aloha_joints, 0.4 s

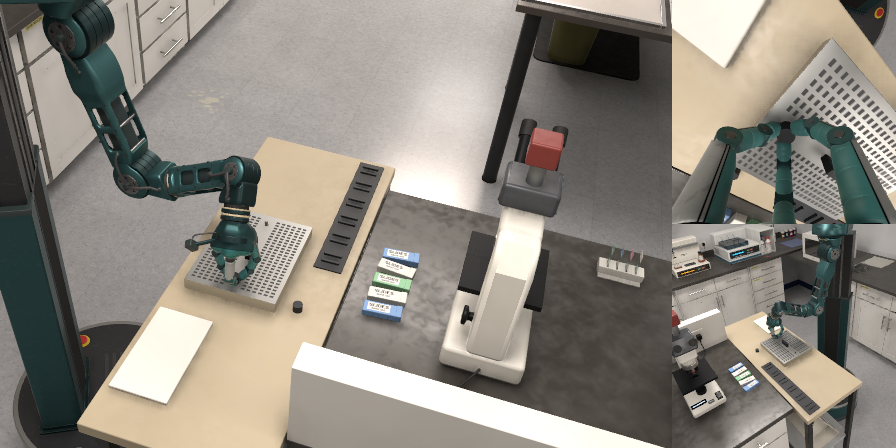R joints 34 11 106 -40 -102 -119, 345 -260 941, 0 -1 -100, 32 95 -1, 15, tips 0 -13 151, 15 9 151, -14 8 151. Torso joints 775. Base. Camera 220 -1412 2136, 21 72 -66, 97 -21 8
[0.587, 0.190, 1.858, -0.693, -1.776, -2.071, 0.10, 0.000, -0.013, 0.151, 0.015, 0.009, 0.151, -0.014, 0.008, 0.151, 0.775, 0.000, 0.000, 0.000]

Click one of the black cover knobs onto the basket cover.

[0.587, 0.192, 1.873, -0.696, -1.792, -2.084, 0.00, 0.000, 0.009, 0.137, -0.015, -0.008, 0.131, 0.014, -0.008, 0.130, 0.775, 0.000, 0.000, 0.000]
